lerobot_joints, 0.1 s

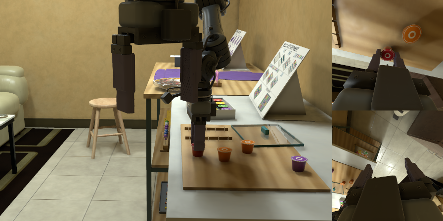R joints 82 25 -107 64 -68 2 131, 578 -213 279, 0 0 -100, 0 -100 0, 94. L joints -9 29 -41 95 -36 -63 138, 228 168 44, 0 0 -100, 85 -53 0, 39. Torso joints 681. Base. Camera 1000 -517 389, -78 58 -24, 60 80 1
{"right_j1.pos": 81.8, "right_j2.pos": 24.5, "right_j3.pos": -106.9, "right_j4.pos": 64.4, "right_j5.pos": -68.5, "right_j6.pos": 1.8, "right_j7.pos": 131.3, "right_grip.pos": 100, "left_j1.pos": -8.8, "left_j2.pos": 29.4, "left_j3.pos": -41.0, "left_j4.pos": 94.6, "left_j5.pos": -35.5, "left_j6.pos": -63.4, "left_j7.pos": 137.6, "left_grip.pos": 41, "t1.pos": 680.9, "forward.pos": 0.0, "left.pos": 0.0, "turn_left.pos": 0.0}

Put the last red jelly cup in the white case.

{"right_j1.pos": 81.7, "right_j2.pos": 24.5, "right_j3.pos": -106.9, "right_j4.pos": 64.4, "right_j5.pos": -68.5, "right_j6.pos": 1.8, "right_j7.pos": 131.4, "right_grip.pos": 100, "left_j1.pos": -10.3, "left_j2.pos": 29.2, "left_j3.pos": -38.2, "left_j4.pos": 97.4, "left_j5.pos": -38.7, "left_j6.pos": -65.4, "left_j7.pos": 138.7, "left_grip.pos": 40, "t1.pos": 680.9, "forward.pos": -0.1, "left.pos": -0.1, "turn_left.pos": 0.0}
